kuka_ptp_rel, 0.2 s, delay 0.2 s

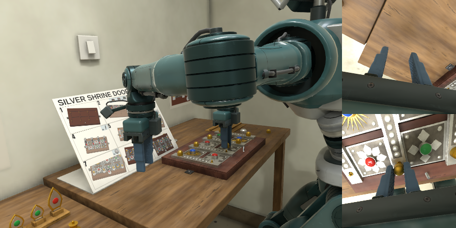R joints 86 4 -100 113 -98 82 -70, 278 54 66, 0 0 -100, 0 -100 0, 19. L joints 85 92 -89 121 -92 86 -131, 330 410 113, 0 0 -100, 34 -94 0, 40. Torso joints 348. Base. Camera -88 834 359, 60 -77 -21, -80 -60 -5

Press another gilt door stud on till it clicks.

R: PTP_REL {A1 -0.67, A2 0.07, A3 -0.85, A4 -0.41, A5 -0.93, A6 -0.61, A7 -0.26}
R: GRIP(0.0)
